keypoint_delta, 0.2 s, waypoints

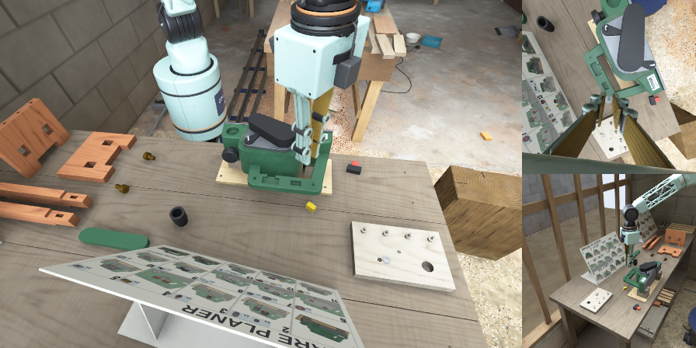R 84 373 370, 2 100 -2, 71 0 71, 16. Camera 582, -3 77 64, 100 4 0

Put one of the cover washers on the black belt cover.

R457484530499500507494500500
